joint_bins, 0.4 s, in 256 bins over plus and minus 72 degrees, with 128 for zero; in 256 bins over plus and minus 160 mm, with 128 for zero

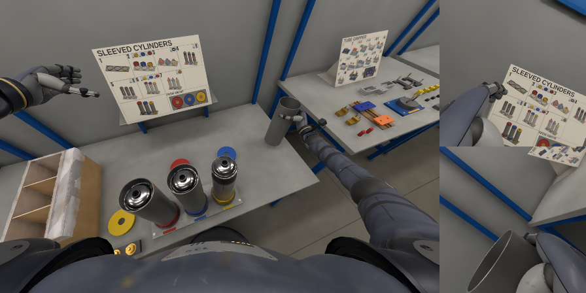R joints 37 39 -49 47 30 27 117, 728 -352 978, 64 77 0, 77 -64 -1, 96, tips 16 -10 123, 19 110 121, 2 107 126, -14 107 121, -30 109 99. L joints 34 112 -34 131 50 -25 133, 503 362 1274, 61 -62 -50, -71 -70 0, 96, tips 15 28 114, 21 -121 114, 4 -122 115, -12 -123 112, -29 -118 91. Torso joints 805. Base. Head 0 55. Camera 125 -2 1505, 57 0 -82, 0 -100 0

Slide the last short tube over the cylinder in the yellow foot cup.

127 129 129 131 128 126 127 235 128 128 128 128 128 128 128 128 128 128 129 128 128 128 128 128 128 128 128 128 128 128 255 128 128 128 128 128 128 128 128 128 128 128 128 128 128 128 128 128 128 128 128 128
